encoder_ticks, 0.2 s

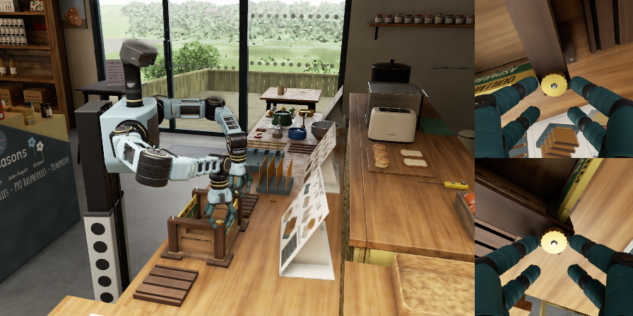R joints 97 65 -111 125 -100 79 -133, 387 -250 951, 2 -8 -100, 97 25 0, 30, tips 18 -23 131, 19 23 131, -19 23 131, -19 -23 131. L joints 89 19 -101 94 -95 75 133, 461 10 951, 7 -4 -100, 54 84 0, 31, tips 19 24 131, 19 -24 131, -19 -23 131, -19 23 131. Torso joints 756. Base. Camera 449 -1539 1676, 0 94 -35, 100 0 0
3148,2787,779,3472,908,2950,529,30,18,-23,131,19,23,131,-19,23,131,-19,-23,131,3060,2268,895,3116,964,2900,3563,31,19,24,131,19,-24,131,-19,-23,131,-19,23,131,756,0,0,2048

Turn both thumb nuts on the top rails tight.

3155,2785,763,3472,886,2916,201,31,18,-23,131,19,24,131,-19,23,131,-19,-23,131,3056,2267,892,3118,941,2916,3906,31,19,23,131,19,-24,131,-19,-24,131,-19,24,131,760,0,0,2048
